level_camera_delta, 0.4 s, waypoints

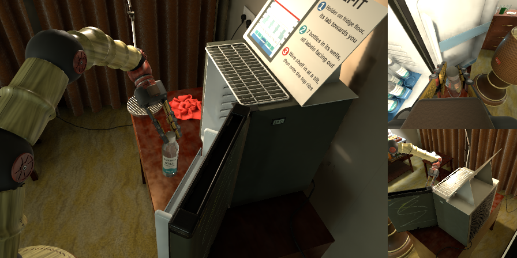R -43 692 694, 47 55 -69, -83 1 -55, 31. Base. Camera 1780, 3 69 72, 100 -5 0

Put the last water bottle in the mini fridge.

R510600500501516500489 B500500500
